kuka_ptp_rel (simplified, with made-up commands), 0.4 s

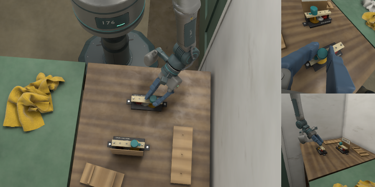R joints -32 55 114 -81 48 -14, 524 94 70, 39 -62 -68, -84 -54 0, 28. Torso joints 275. Base. Camera 926 -16 1315, -32 6 -94, 18 98 0

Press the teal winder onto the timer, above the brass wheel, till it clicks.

PTP_REL {A1 0.08, A2 0.67, A3 -0.42, A4 -0.25, A5 -0.05, A6 0.26}
GRIP(16.9)
